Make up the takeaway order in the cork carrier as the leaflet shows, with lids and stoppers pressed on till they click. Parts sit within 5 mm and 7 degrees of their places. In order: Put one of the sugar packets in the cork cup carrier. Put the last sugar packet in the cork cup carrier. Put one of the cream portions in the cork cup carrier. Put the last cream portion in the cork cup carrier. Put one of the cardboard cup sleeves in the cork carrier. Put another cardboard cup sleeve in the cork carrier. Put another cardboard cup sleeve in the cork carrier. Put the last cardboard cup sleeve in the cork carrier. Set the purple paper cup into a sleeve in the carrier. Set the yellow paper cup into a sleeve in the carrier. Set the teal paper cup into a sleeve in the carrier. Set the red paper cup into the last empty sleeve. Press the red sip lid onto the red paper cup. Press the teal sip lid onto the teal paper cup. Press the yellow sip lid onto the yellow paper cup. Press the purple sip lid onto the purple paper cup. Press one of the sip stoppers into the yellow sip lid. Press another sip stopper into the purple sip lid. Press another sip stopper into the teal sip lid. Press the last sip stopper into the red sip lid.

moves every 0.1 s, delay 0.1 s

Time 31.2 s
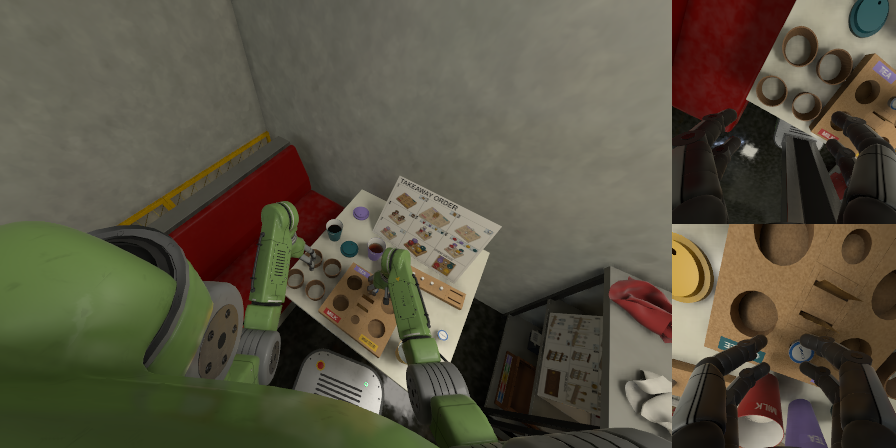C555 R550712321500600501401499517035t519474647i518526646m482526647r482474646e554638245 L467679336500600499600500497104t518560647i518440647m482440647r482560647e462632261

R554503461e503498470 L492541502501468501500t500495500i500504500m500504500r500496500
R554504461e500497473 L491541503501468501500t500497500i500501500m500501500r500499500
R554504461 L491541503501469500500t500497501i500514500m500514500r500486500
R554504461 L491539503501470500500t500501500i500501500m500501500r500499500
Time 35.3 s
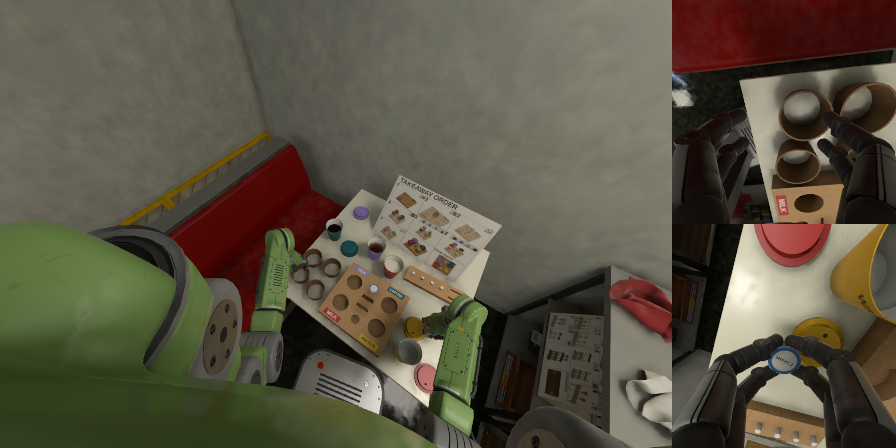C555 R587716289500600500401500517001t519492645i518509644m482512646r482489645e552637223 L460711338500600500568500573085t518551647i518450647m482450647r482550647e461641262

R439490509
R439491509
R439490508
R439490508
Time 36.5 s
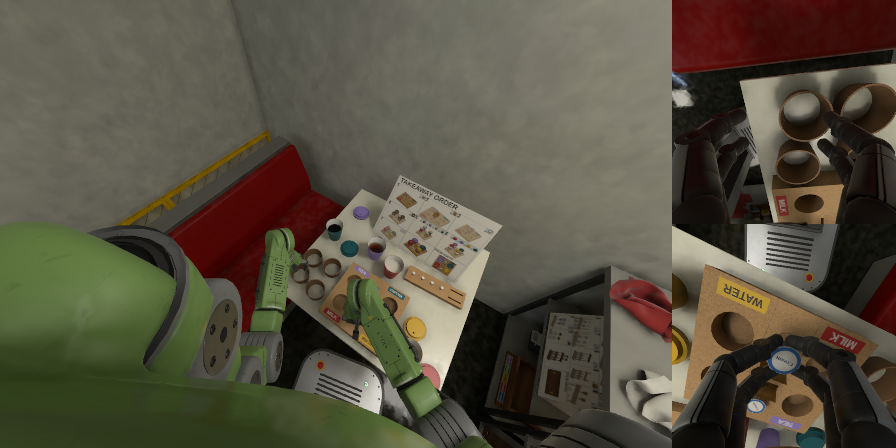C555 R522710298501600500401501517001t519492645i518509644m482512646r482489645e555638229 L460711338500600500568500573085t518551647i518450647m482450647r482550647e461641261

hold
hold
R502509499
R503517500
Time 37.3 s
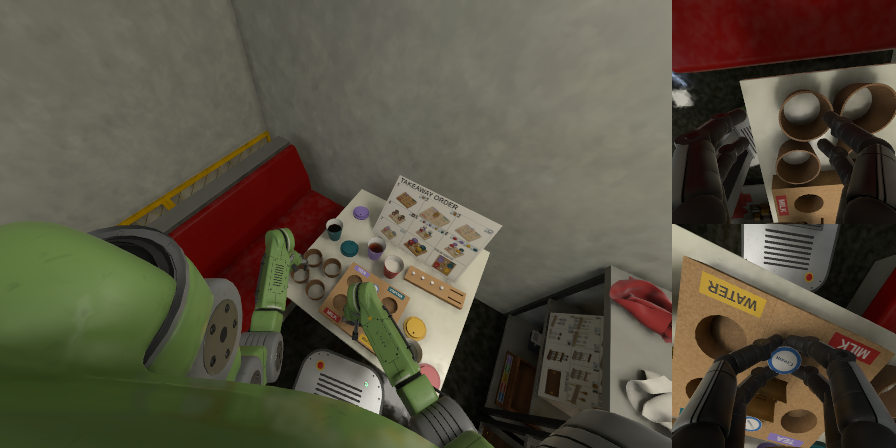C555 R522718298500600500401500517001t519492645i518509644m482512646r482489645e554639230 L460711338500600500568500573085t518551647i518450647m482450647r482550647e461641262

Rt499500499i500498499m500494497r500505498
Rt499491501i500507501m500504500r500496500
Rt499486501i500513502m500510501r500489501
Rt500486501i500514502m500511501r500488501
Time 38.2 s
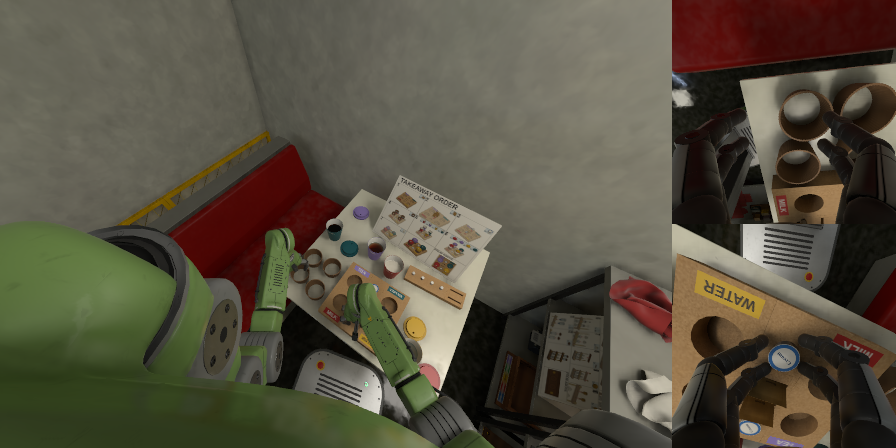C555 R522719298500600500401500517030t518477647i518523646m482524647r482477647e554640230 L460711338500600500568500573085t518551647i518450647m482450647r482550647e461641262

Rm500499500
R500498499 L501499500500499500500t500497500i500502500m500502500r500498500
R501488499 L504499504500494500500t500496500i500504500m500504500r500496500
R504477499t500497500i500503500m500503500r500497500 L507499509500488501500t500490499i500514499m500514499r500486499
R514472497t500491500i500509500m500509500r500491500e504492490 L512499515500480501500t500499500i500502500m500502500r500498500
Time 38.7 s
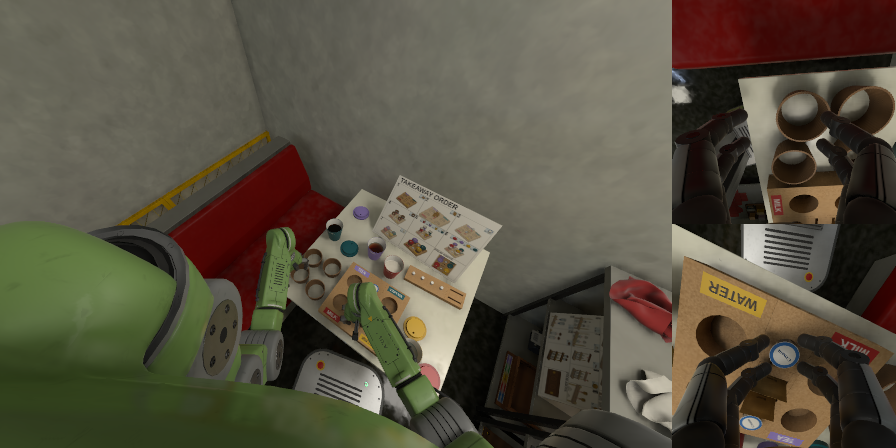C555 R522715298500600500401500517030t519477646i518523646m482523647r482477647e554639230 L461711340500600500563500577080t518548647i518452647m482452647r482547647e461642263

R526472494t500486500i500514500m500514500r500486500e506490485 L516499519500474500500t500502500i500498500m500498500r500503500
R533476493t500483500i500517500m500517500r500483500e505491483 L517499522501471499500
R536480493t500482500i500519500m500519500r500482500e503493484 L518500523501471500500
R536483493r500486500 L518499522500470500500
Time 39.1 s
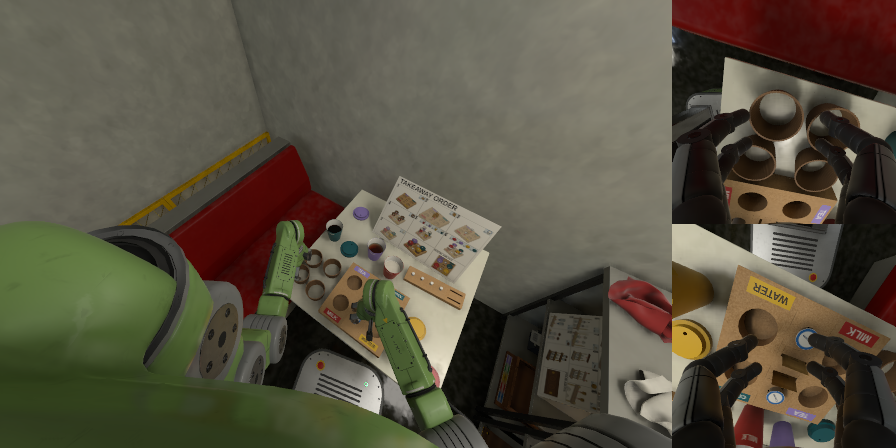C555 R533706297499600501401499517061t519461647i518538647m482538647r482462647e556637224 L467712349500600500531500595079t518548647i518453647m482453647r482547647e462642271

R536485493 L518498523501470500500
R536486493 L517499522501471500500
R536485492 L515499520501473499500
R536485493 L512499516500479499500
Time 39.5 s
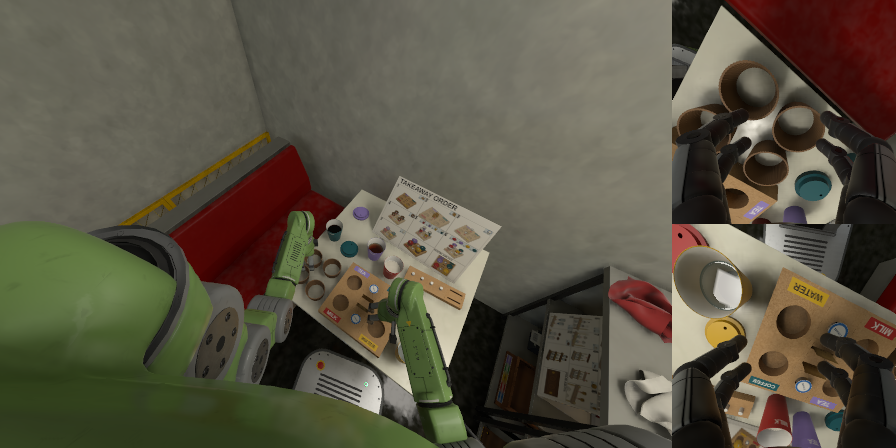C555 R548699294499600501401499517081t519451646i518549647m482549647r482451647e556634218 L475712358499600500489500599079t518548647i518453647m482453647r482548647e464640281

R535486493 L508499510500485500500
R530488494 L504498505501492500500
R523490495
R513495496 L500499499
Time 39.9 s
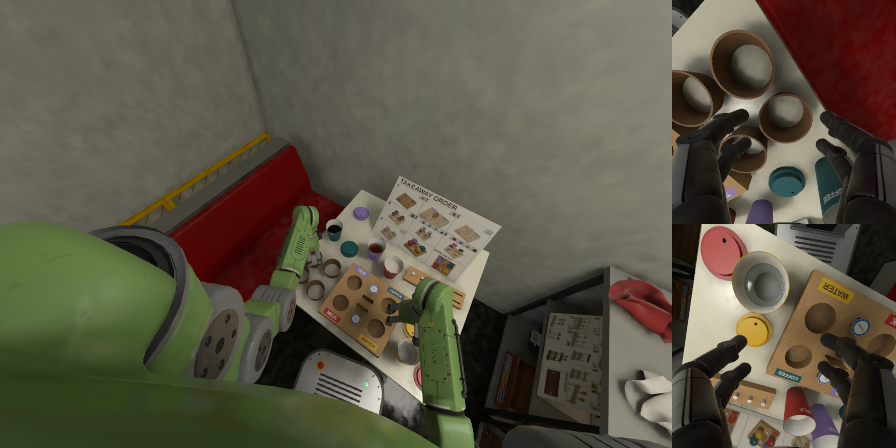C555 R561694292499600501401499517081t519451646i518549646m482549647r482451647e553632215 L477712362500600500470500595079t518548647i518453647m482453647r482548647e465639287

hold
hold
hold
hold
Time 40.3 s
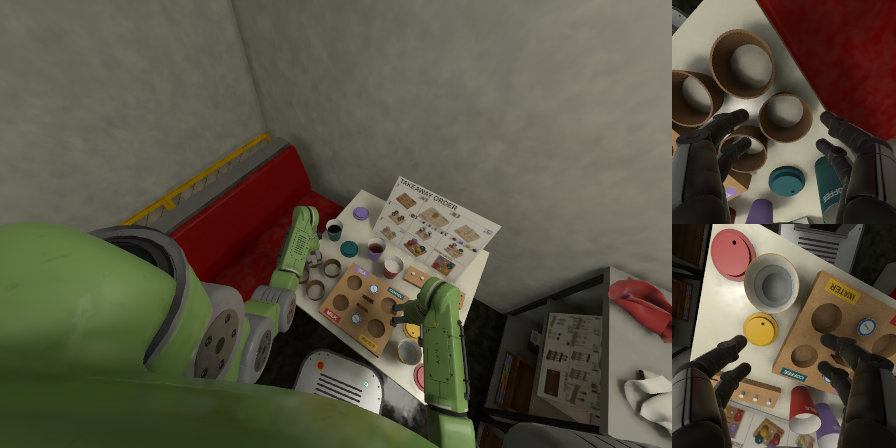C555 R564693291500600500401500517081t519451646i518549646m482549647r482451647e553632215 L478712362500600500470500595079t518548647i518453647m482453647r482548647e465639287

L501499487500505500500t500503500i500497500m500497500r500503500
R500499499 L503499473500511500500
L505500457500517500500
L506500447500522500500
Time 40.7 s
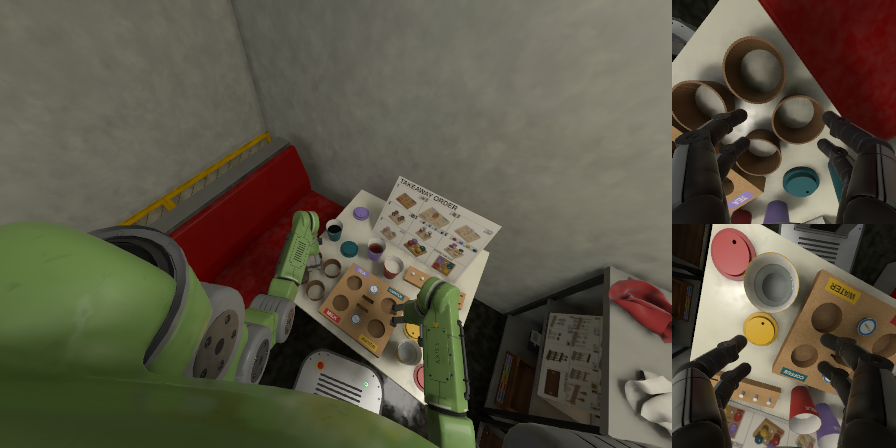C555 R563693291500600500401500517081t519451646i518549646m482549647r482451647e553632214 L478712355500600501480499598084t518550647i518450647m482450647r482550647e465640281

L506500441500524500500
L506500443499524500500
L505501455499519500500
L504501470499513500500
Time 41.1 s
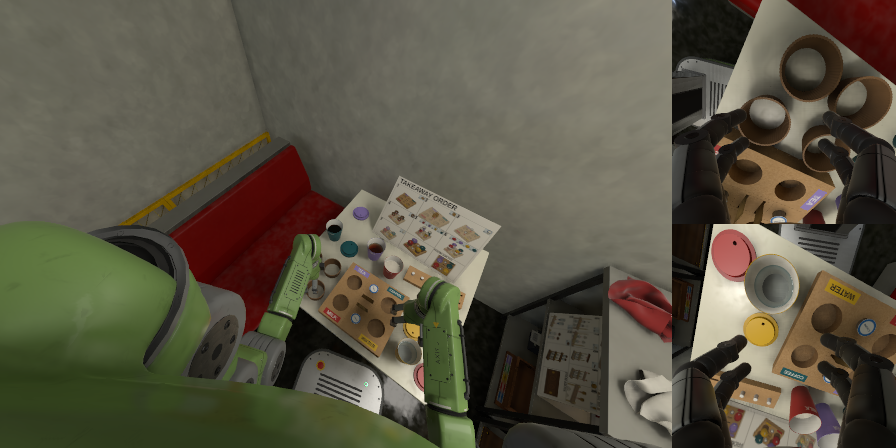C555 R564693292500600500401500517081t519451646i518549646m482549647r482451647e553632215 L481712333500600501514499599085t518551647i518450647m482450647r482551647e461643261

L502500484
L500500495499502500500
hold
hold
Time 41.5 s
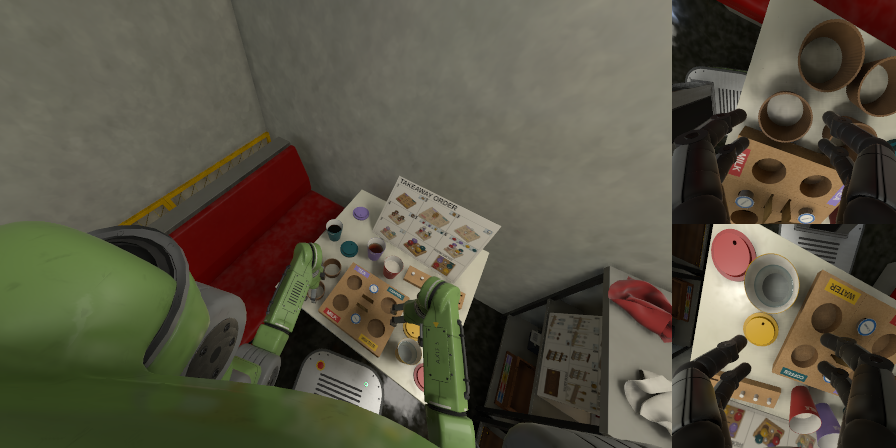C555 R564693292500600500401500517081t519451646i518549646m482549647r482451647e553632215 L482712327500600500522500598085t518551647i518450647m482450647r482551647e459642254

L501511499
L501522500
L500524500
L500519500t500495500i500502500m500502500r500498500
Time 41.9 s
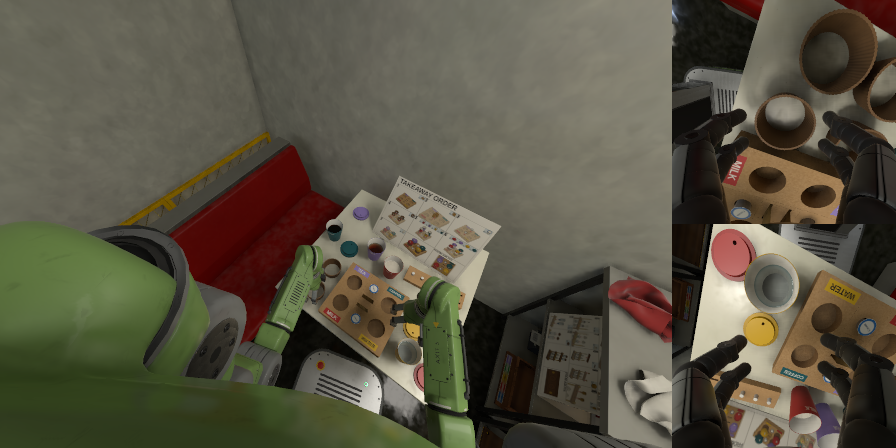C555 R564693292500600500401500517081t519451646i518549646m482549647r482451647e553632215 L482718327499600499522501598085t518551647i518450647m482450647r482551647e460643255

L500514500t500490500i500508500m500508500r500492500
L500510500t500487500i500511500m500511500r500489500
Li500511500m500511500r500489500
Li500505500m500505500r500495500
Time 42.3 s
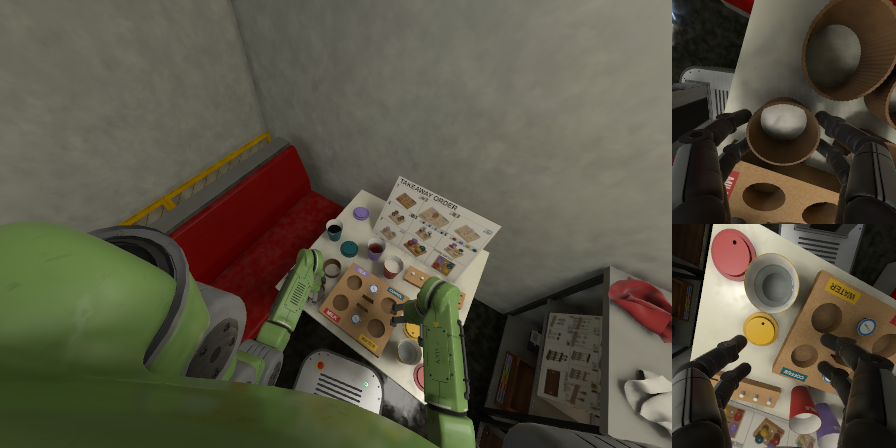C555 R564693292500600500401500517081t519451646i518549646m482549647r482451647e553632215 L482724327500600499522501598067t518541647i518457647m482457647r482543647e460643256

Lt500501500i500501500m500501500r500499500
Lt500496499i500506499m500507499r500493499
Lt500491498i500513498m500513498r500487498
Lt500488498i500516498m500517498r500483498
L500498499
L500487499
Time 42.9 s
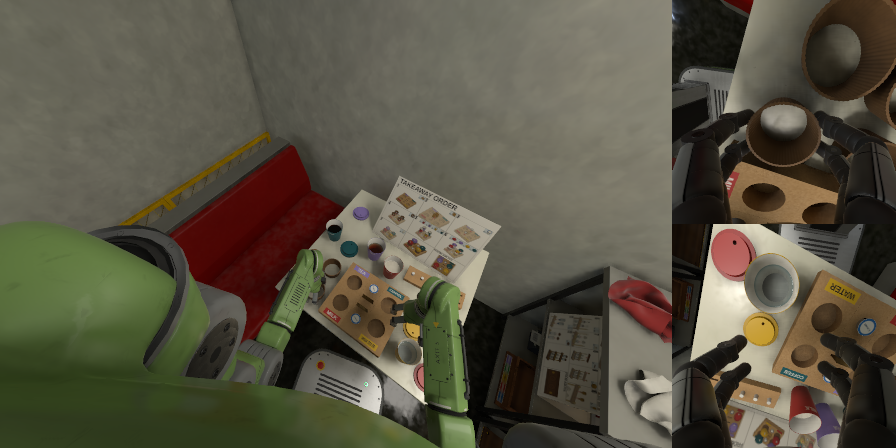C555 R564693292500600500401500517081t519451646i518549646m482549647r482451647e553632215 L482724327500600500522500598064t519539646i518460646m482459646r482540646e460643256

L503475497r500485498
L518468490
L534468482
L545478475500500500500
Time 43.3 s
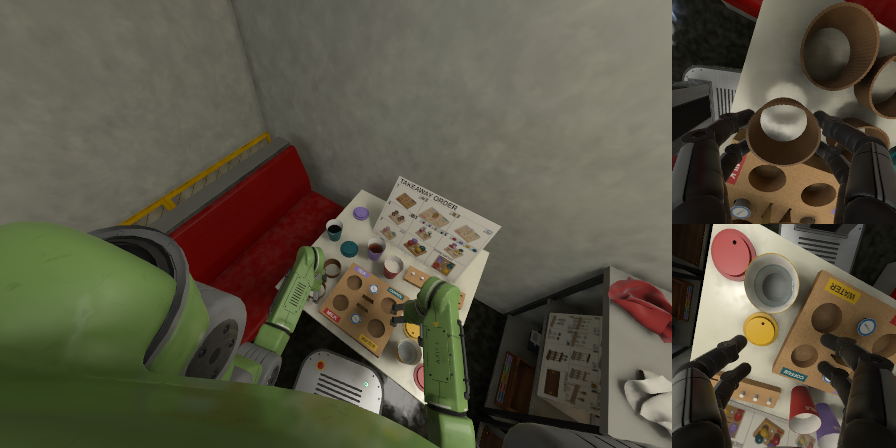C555 R564693292500600500401500517081t519451646i518549646m482549647r482451647e553632215 L485715326500600500522500598063t519539646i518460646m482459646r482540647e459643254

L549490473
L542497477
L530498484
L515499491
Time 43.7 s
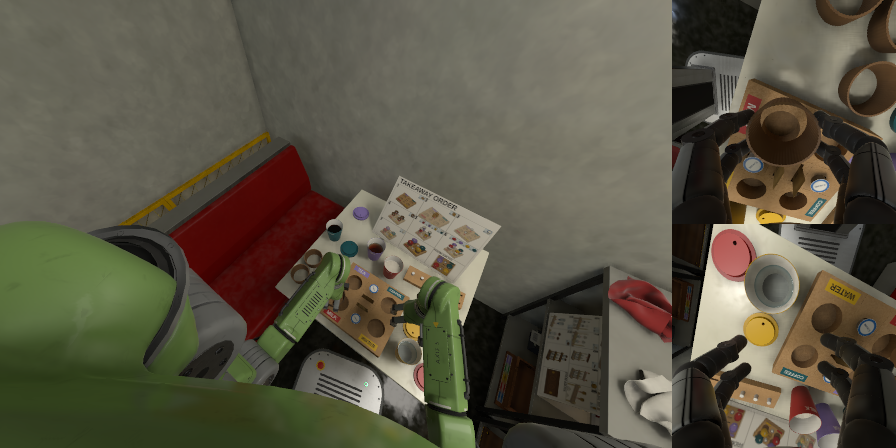C555 R564693292500600500401500517081t519451646i518549646m482549647r482451647e553632215 L503709317499600501522499598063t519539646i518460646m482459646r482540647e457642255

L505500496
hold
hold
L500508501
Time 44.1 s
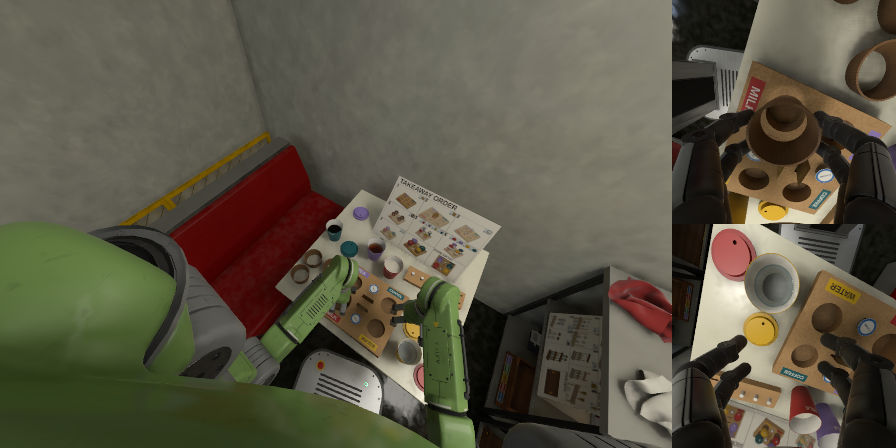C555 R564693292500600500401500517081t519451646i518549646m482549647r482451647e553632215 L508709314499600500522500598063t519539646i518460646m482459646r482540647e458642256

L501515502
L500515501
L500510500
L500506500
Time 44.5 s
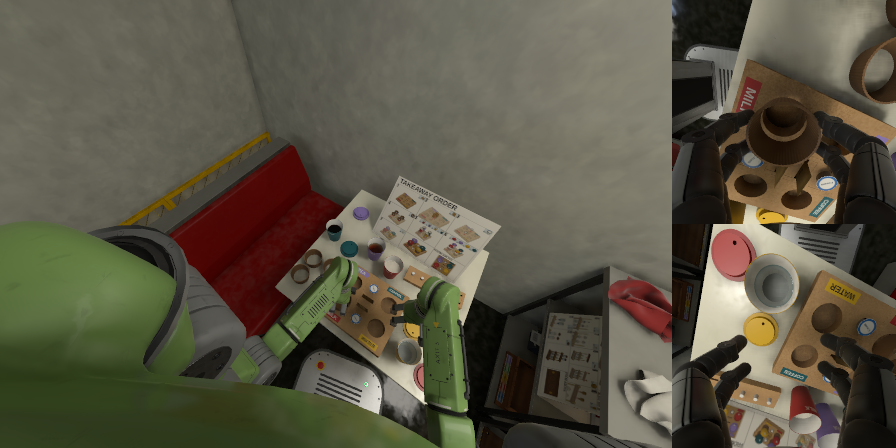C555 R564693292500600500401500517081t519451646i518549646m482549647r482451647e553632215 L508713315499600500522500598063t519539646i518460646m482459646r482540647e458643257

L500503500t500492499i500511499m500512499r500489499
Lt500497500i500504500m500504500r500496500
L499499499t500501500i500499500m500499500r500501500
Lt500501500i500499500m500499500r500501500
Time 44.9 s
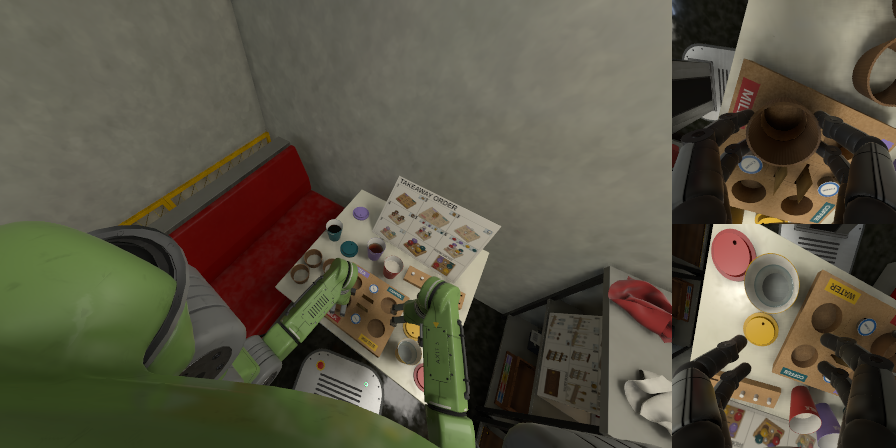C555 R564693292500600500401500517081t519451646i518549646m482549647r482451647e553632215 L508715315500600500522500598064t519540646i518460647m482458647r482541647e458643257

Lt500502500i500498500m500498500r500502500
Lt500502500i500498500m500498500r500502500
Lt500506500i500494500m500494500r500506500
Lt500506500
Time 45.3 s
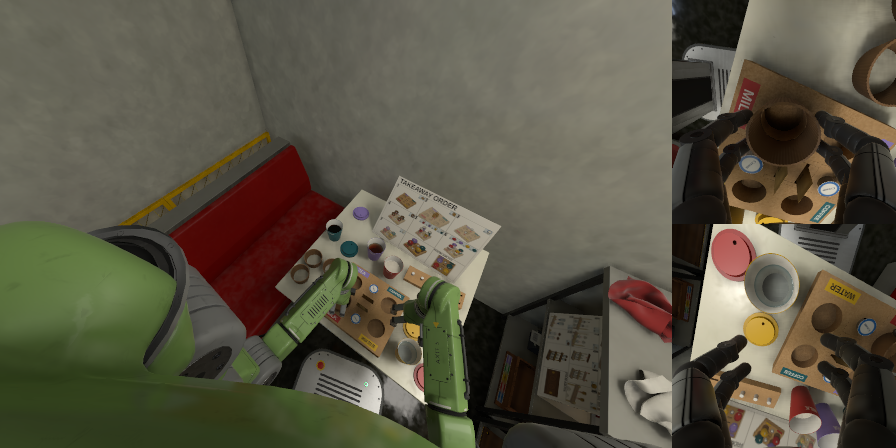C555 R564693292500600500401500517081t519451646i518549646m482549647r482451647e553632215 L508715315500600500522500598069t519542647i518457647m482456647r482543647e458643257

Lm500497500
hold
hold
L500489499
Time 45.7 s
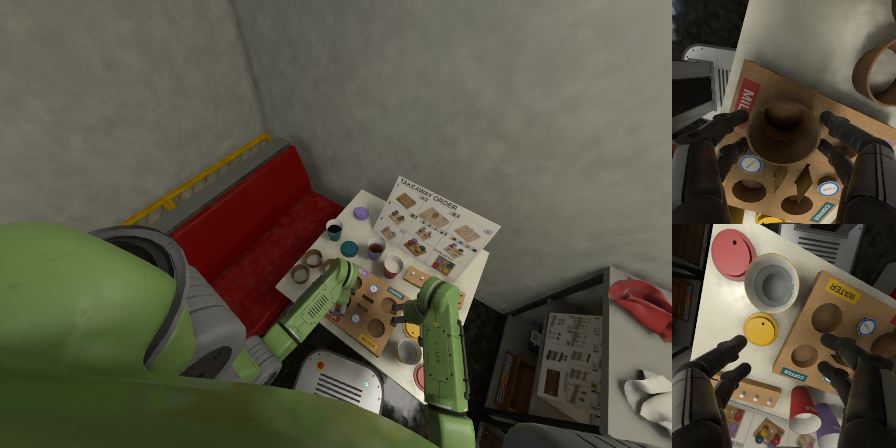C555 R564693292500600500401500517081t519451646i518549646m482549647r482451647e553632215 L508715315500600500522500598079t519548647i518452647m482452647r482548647e458643257

L498478501500499500500t500503500i500497500m500498500r500502500
L485477510500494500500r500503500
L470484520500488500500
L458494528500483500500
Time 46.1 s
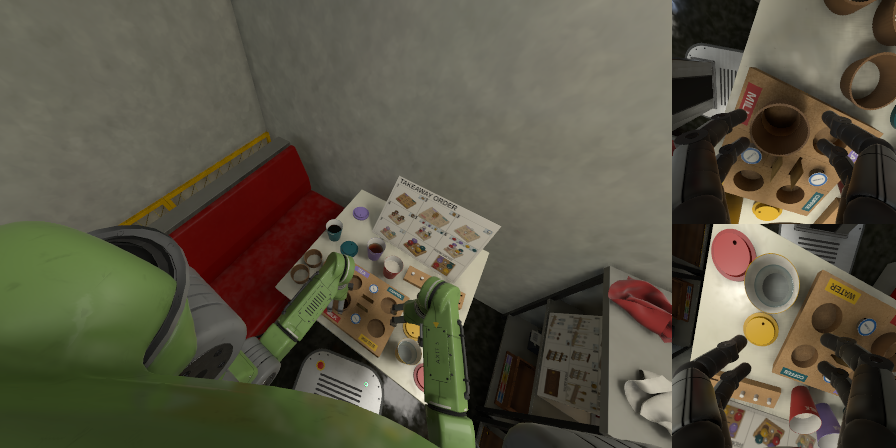C555 R563693292500600500401500517081t519451646i518549646m482549647r482451647e553632215 L504708318500600500516500599084t519550647i518450647m482450647r482550647e458642256

L452502533500480500500
L450507535500478501500
L450508535500479501500
L451509533501480501500
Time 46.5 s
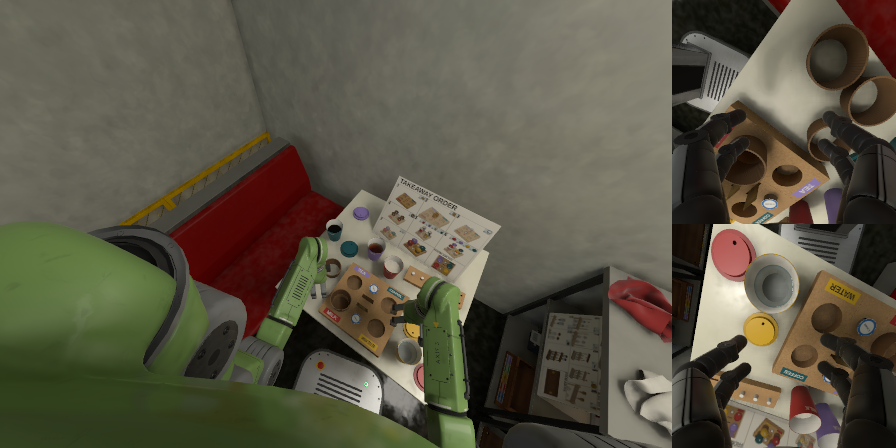C555 R564693292500600500401500517081t519451646i518549646m482549647r482451647e553632215 L484708331501600500487501599085t519551647i518450647m482450647r482550647e460642257

L454508531501481501500
L463506525501484501500
L474504517500489501500
L487502508500495502500
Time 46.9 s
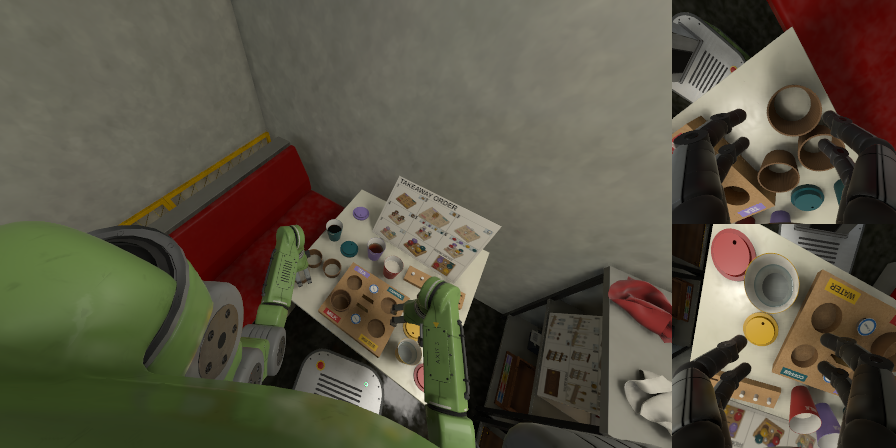C555 R564693291500600500401500517081t519451646i518549646m482549647r482451647e553632215 L467712343501600500463501593085t519551647i518450647m482450647r482550647e462643265

L496500502
L500499499501500501500
hold
L500501499
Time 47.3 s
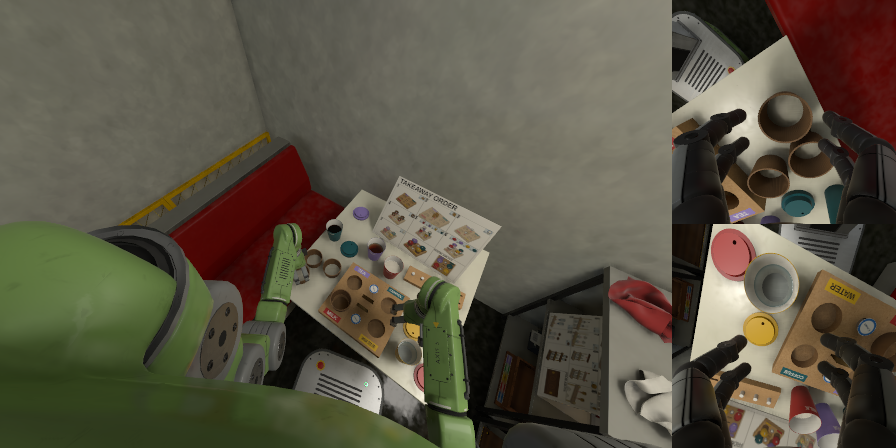C555 R564693292500600500401500517081t519451646i518549646m482549647r482451647e553632215 L465712344500600500461500592085t519551647i518450647m482450647r482550647e461643267

L500511501
L500520501
L500523501
L500520500t499495500i500503500m500503500r500497500
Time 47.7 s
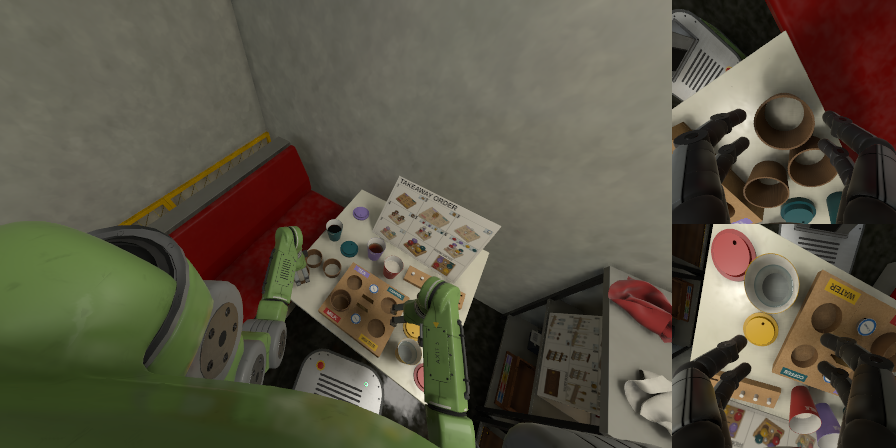C555 R564693292500600500401500517081t519451646i518549646m482549647r482451647e553632215 L465718345500600500461500592085t519551647i518450647m482450647r482550647e462643269

L500514499t499490500i500508500m500508500r500492500
L500509498t500487500i500512500m500512500r500488500
Lt500491500i500511500m500511500r500489500
Li500505500m500505500r500495500
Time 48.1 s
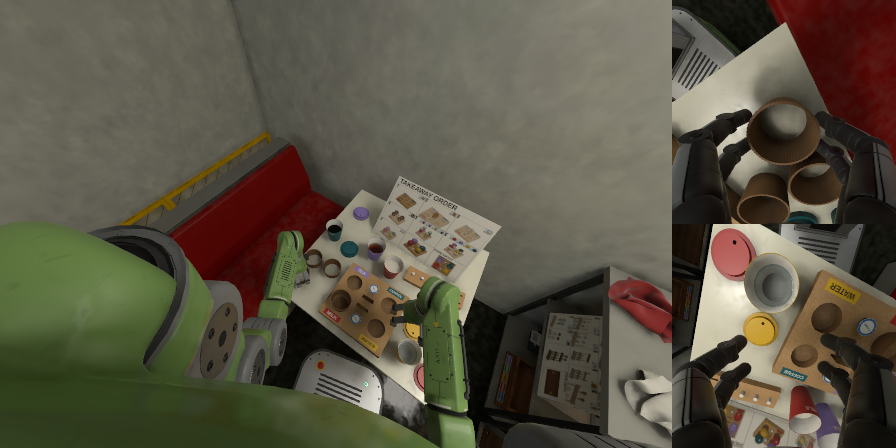C555 R564693291500600500401500517081t519451646i518549646m482549647r482451647e553632215 L465723345500600500461500592067t518540647i518458647m482458647r482542647e462643270

Lt500499500m500502500
Lt500495499i500508499m500508499r500492499
Lt500490498i500514498m500515498r500486498
Lt500489499i500516498m500517498r500483498
L500498499t500490499r500484498
L501489499
L504478499
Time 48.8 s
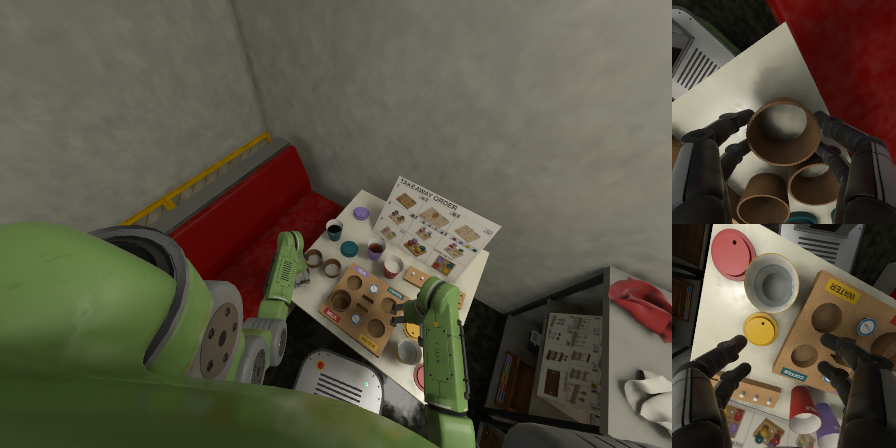C555 R564693291500600500401500517081t519451646i518549646m482549647r482451647e553632215 L465723345500600500461500592063t519539647i518460646m482459646r482540646e462643269

L516468497
L529465493
L543471491
L552480489
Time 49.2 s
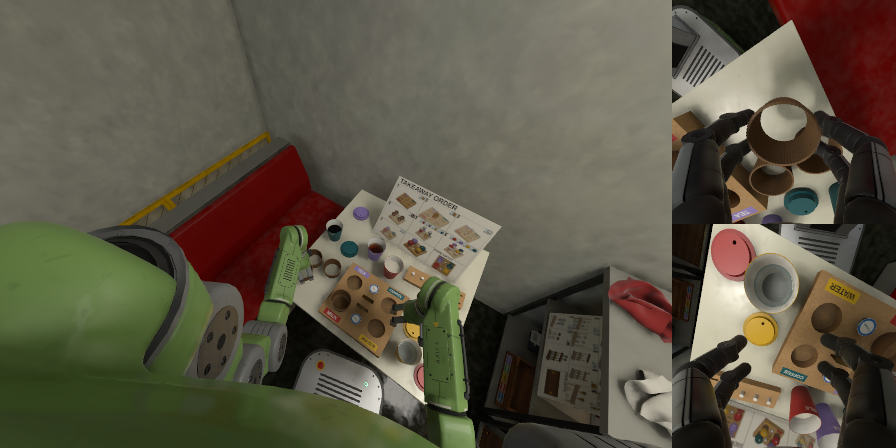C555 R564693291500600500401500517081t519451646i518549646m482549647r482451647e553632215 L471712344500600501461499592063t519539647i518460646m482459646r482540646e462643267

L556488488
L557492489
L558494489
L558495488
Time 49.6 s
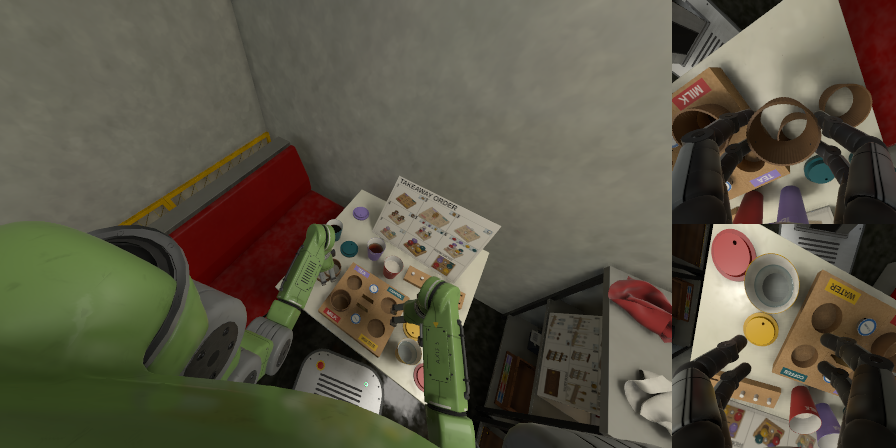C555 R564693292500600500401500517081t519451646i518549646m482549647r482451647e553632215 L494705340499600501461499592063t519539647i518460646m482459646r482540646e465642268

L556498489
L550503490
L536509492
L521513494
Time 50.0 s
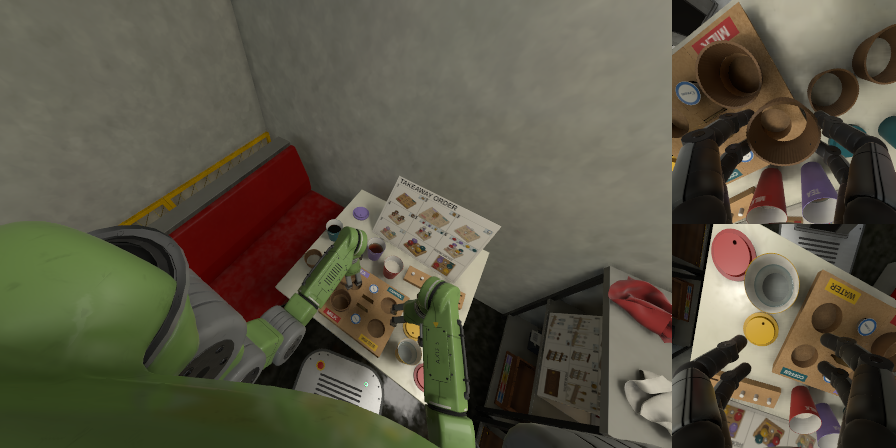C555 R563693292500600500401500517081t519451646i518549646m482549647r482451647e553632215 L516705336499600500461499592063t519539647i518460646m482459646r482540646e471641273

L509509497
L502503499
hold
L499500499
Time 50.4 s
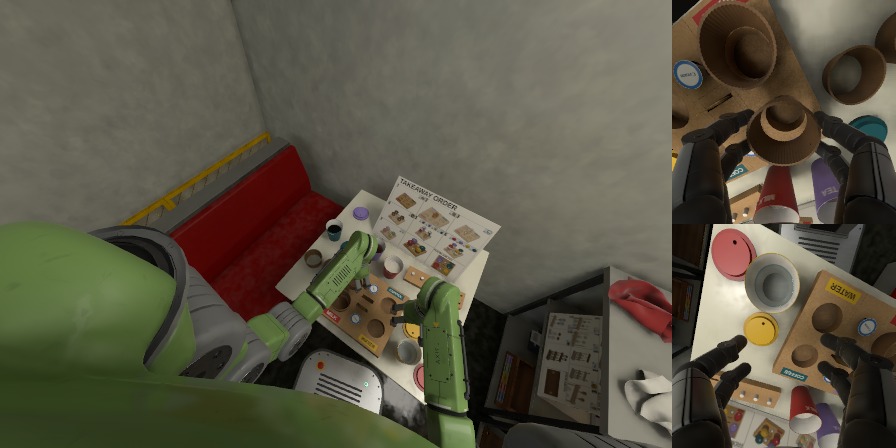C555 R563693291500600500401500517081t519451646i518549646m482549647r482451647e553632215 L522709334499600500461500592063t519539647i518460646m482459646r482540646e473641275

L500501499
L500507501
L499514502
L499514501
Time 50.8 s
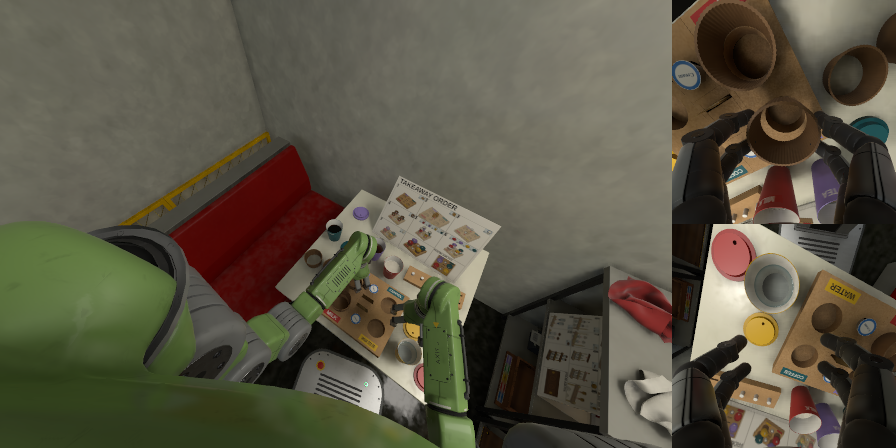C555 R563693292500600500401500517081t519451646i518549646m482549647r482451647e553632215 L522710335500600500461500592063t519539647i518460646m482459646r482540646e474641275

L499510500
L499506499
L499503499t500492499i500511499m500512499r500488499
Lt500497500i500504500m500504500r500496500
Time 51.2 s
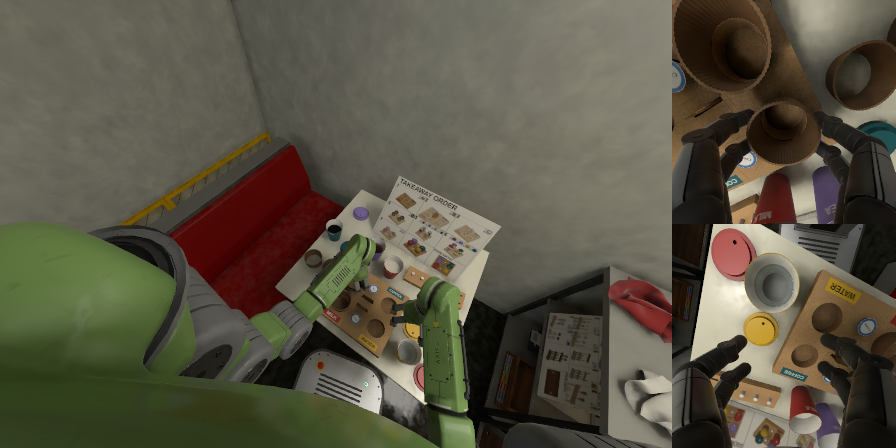C555 R563693291500600500401500517081t519451646i518549646m482549647r482451647e553632215 L522715335500600500461500592063t519539647i518460646m482459646r482540646e474641276

Lt500501500i500499500m500499500r500501500
Lt500501500i500499500m500499500r500501500
Lt500502500i500498500m500498500r500502500
Lt500502500i500498500m500498500r500502500
Lt500506500i500494500m500494500r500506500
L499499499t500506500i500494500m500494500
